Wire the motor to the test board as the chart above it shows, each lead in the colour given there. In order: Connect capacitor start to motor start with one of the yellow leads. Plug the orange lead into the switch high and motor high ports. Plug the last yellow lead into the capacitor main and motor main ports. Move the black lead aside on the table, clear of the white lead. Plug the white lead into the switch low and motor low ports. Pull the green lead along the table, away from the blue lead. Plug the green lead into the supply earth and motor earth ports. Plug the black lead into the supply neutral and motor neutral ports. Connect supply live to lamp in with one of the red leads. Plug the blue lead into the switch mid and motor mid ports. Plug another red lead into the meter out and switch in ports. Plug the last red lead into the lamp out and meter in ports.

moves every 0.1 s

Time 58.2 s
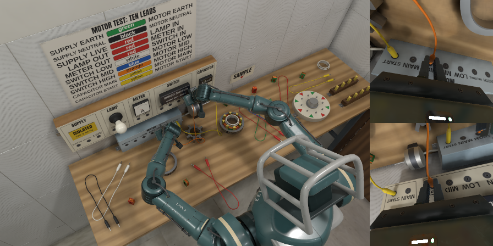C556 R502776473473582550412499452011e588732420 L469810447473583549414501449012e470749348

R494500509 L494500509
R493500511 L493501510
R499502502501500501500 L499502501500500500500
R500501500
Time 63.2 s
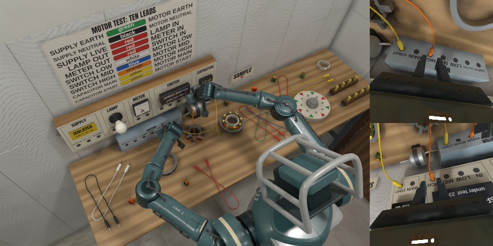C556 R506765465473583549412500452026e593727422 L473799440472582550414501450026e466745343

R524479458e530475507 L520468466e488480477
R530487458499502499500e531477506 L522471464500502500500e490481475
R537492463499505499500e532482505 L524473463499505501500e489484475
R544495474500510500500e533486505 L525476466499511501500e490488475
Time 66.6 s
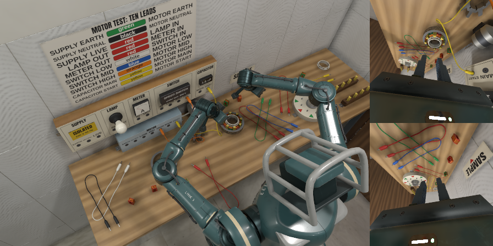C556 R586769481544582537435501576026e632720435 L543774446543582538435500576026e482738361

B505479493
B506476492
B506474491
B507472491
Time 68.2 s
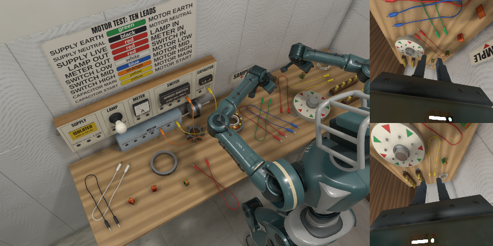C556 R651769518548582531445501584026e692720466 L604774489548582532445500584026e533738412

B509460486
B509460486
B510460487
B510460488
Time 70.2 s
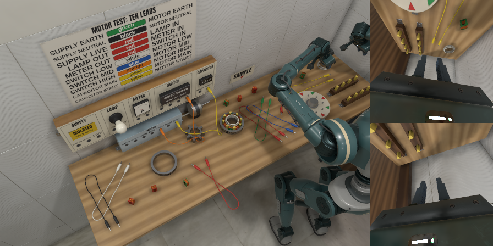C556 R733769549552582523458501591026e765720492 L682774527552582524458500591026e600738462

R500500500501500500500 B502492497
R500500500 B501494498
hold
hold
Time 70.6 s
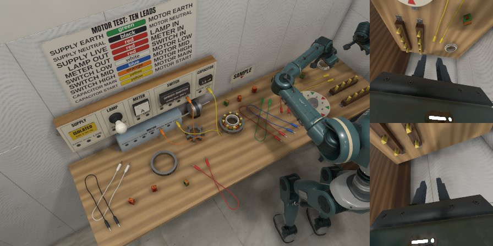C556 R737769550552582524459500591026e769720492 L686774529552582524459500591026e603738464

hold
R499500500
hold
hold
hold
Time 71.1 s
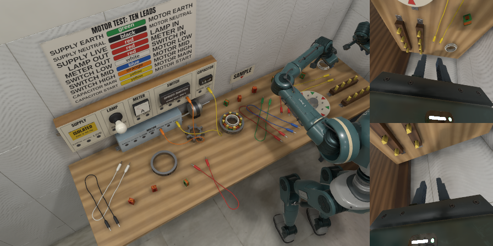C556 R737769550552582524459500591026e769720492 L686774529552582524459500591026e603738464

R500504504 L503508503
R500508508 L508517507500501500500
R499513513 L513528512500502500500
R499516516 L516534514500502500500
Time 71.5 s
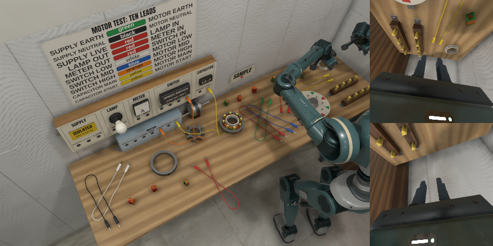C556 R737773554552582523459500591026e767722493 L690783532552582523460500592026e607742466

R499518518 L517539515500502500500
R498518518 L517538515e522517509
R498518518500501500500 L519538513500501500500
R499518518e484511505 L520537512
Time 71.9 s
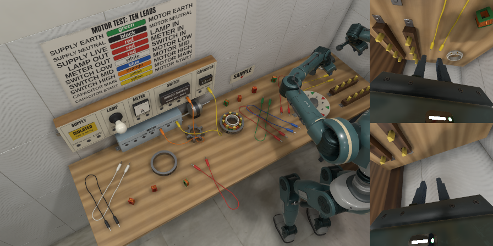C556 R736781561553582523460500592026e761728496 L698799538553582521463500593026e617751470

R499517518 L522537511
R498517517 L522535510
R499515514 L519529508
R499510510 L513520506
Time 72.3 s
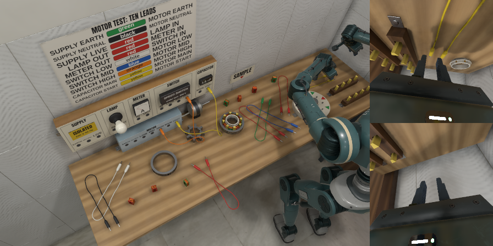C556 R736788568553582522460500592026e754733498 L706813542553582521462500593026e629759473

R499505505 L507510502
L502503500
L499501500500500500500
hold
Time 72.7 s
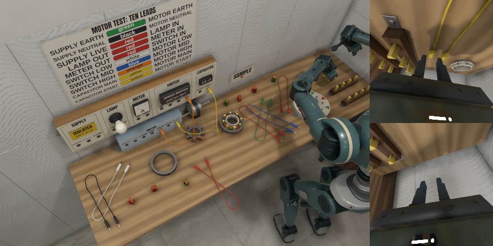C556 R735789569553582523460500592026e753735498 L707815542553582521463500593026e631760473

hold
hold
L501502500
L501504501
L502505501
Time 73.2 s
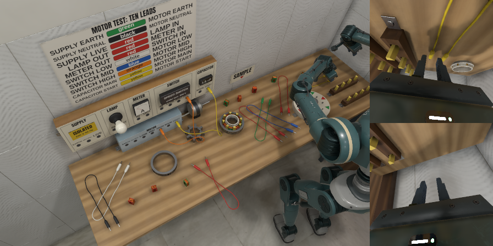C556 R735789569553582523460500592026e753735498 L708816543553582521462500593026e632761473

L502505501
L502505500500499500500
L502505501
L502505501
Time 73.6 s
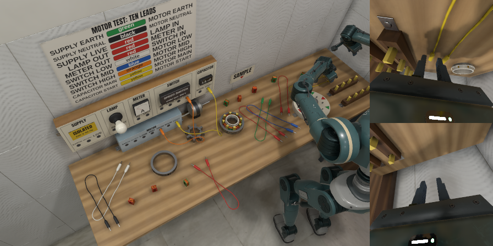C556 R735789569553582523460500592026e753735498 L708818543553582522462500592026e633762472

L503505501
L503504501
L503504502
L504504502
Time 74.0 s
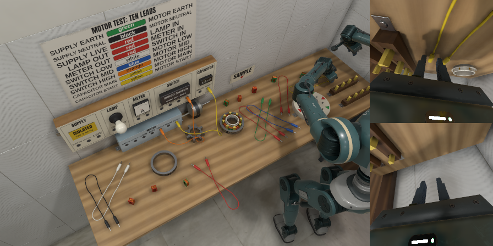C556 R735789569553582523460500592026e753735498 L710820544553582522462500592026e635763472

L504504501
L503503501
L504503502
L504504502
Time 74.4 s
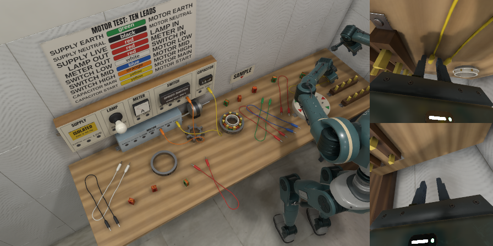C556 R735789569553582523460500592026e753735498 L712821544553582522462500592026e638764472

L504504502
L504503502
L500500500
hold
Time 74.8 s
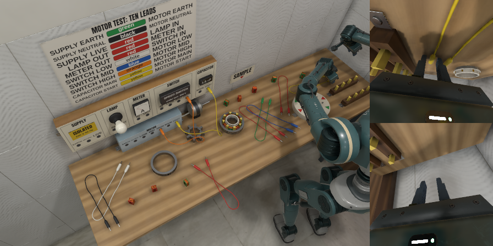C556 R735789569553582523460500592026e753735498 L712822544553582521462500592026e639764472

hold
hold
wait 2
L500500500501500500474
hold
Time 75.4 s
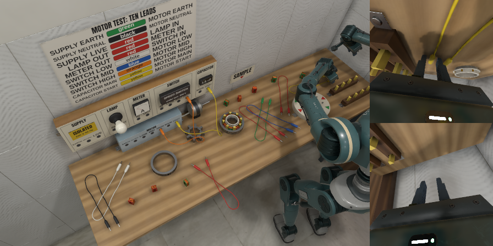C556 R735789569553582523460500592026e753735498 L712822544553582522462500592022e639764472

hold
hold
hold
hold
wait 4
